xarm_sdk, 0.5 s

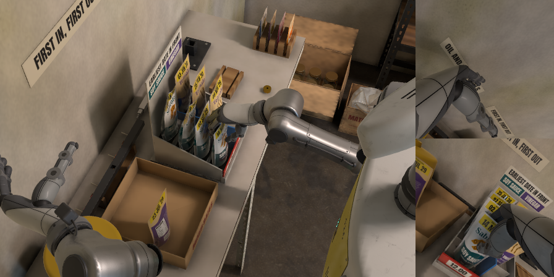R 475 -414 145, 31 3 -95, 95 7 31, 27, tips 15 29 134, 25 72 136, 7 72 135, -12 73 131. L 620 92 640, 43 -90 2, -88 -42 24, 104, tips 9 10 133, 25 -112 135, 7 -113 135, -11 -113 131. Base. Camera 199 435 1294, 21 -57 -79, -94 -35 0
right.set_servo_cartesian([474.9, -414.3, 145.1, 162.1, -0.3, 94.2])
right.set_gripper_position(220)
right.move_thumb(15.0, 29.1, 134.0)
right.move_index(24.8, 72.2, 135.6)
right.move_middle(6.5, 72.1, 135.1)
right.move_ring(-11.5, 72.9, 131.4)
left.set_servo_cartesian([620.4, 92.2, 639.5, 85.0, -75.9, 30.6])
left.set_gripper_position(850)
left.move_thumb(8.8, 9.9, 133.1)
left.move_index(24.9, -112.5, 134.8)
left.move_middle(6.5, -112.5, 135.3)
left.move_ring(-11.4, -113.2, 131.3)
base.move(0.0, 0.0, 0.0)

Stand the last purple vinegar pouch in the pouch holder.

right.set_servo_cartesian([477.2, -407.6, 227.2, 162.0, -0.1, 99.1])
right.set_gripper_position(372)
right.move_thumb(13.9, 19.5, 134.0)
right.move_index(24.8, 81.8, 135.6)
right.move_middle(6.5, 81.7, 135.1)
right.move_ring(-11.5, 82.5, 131.4)
left.set_servo_cartesian([620.4, 92.2, 639.5, 84.8, -75.9, 30.7])
